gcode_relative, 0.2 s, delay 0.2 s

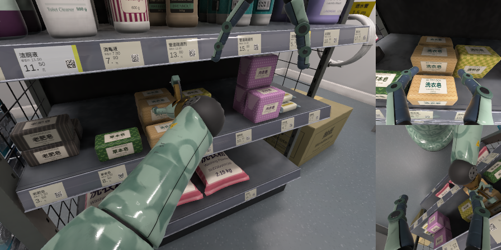R 360 39 256, 0 0 -100, 0 100 0, 83, tips 0 -50 96, 0 49 97. L 462 213 110, 67 67 -33, 71 -71 0, 55, tips 0 33 96, 0 -33 97. Camera 124 33 304, 78 31 -54, 37 -93 0

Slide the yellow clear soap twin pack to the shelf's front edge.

T1 G91 G1 X2.3 Y-6.8 Z5.6
T2 G91 G1 X37.6 Y-9.0 Z0.2 A0.2 B-0.2 C0.1 S55.0
